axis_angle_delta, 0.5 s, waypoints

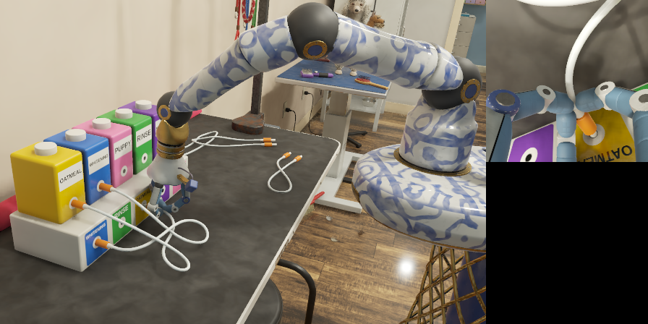R 638 -26 35, 9 -2 -100, 99 14 9, 1, tips 0 -2 133, 10 11 133, -9 4 130. Base. Camera 529 910 582, -6 -91 -40, -100 4 7

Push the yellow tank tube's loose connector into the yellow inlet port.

position: 0.7 -0.2 0.1; rotation: -0.36 -0.93 0.02 11.7; gripper: 2.3; thumb: 0.0 2.3 -2.3; index: -3.0 -2.2 -3.4; middle: 2.2 -1.2 -2.4
base: 0.0 0.0 0.0
